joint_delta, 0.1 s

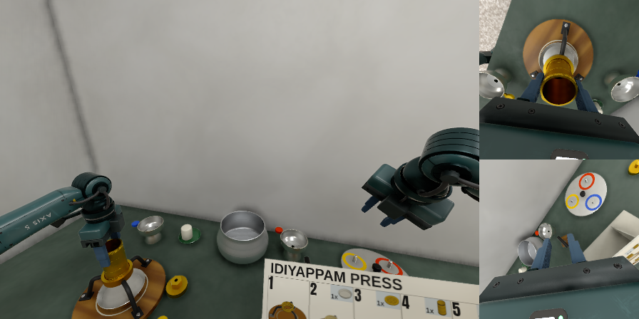R joints 79 66 -52 123 -110 100 101, 465 -310 335, 55 -11 -83, -69 -62 -38, 32. L joints 72 52 -65 81 -103 99 124, 526 357 169, 1 1 -100, 99 15 1, 57. Torso joints 394. Base. Camera 122 -1 584, 94 -1 -33, -1 -100 0

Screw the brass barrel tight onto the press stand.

L500500500500500500500490 B500500500
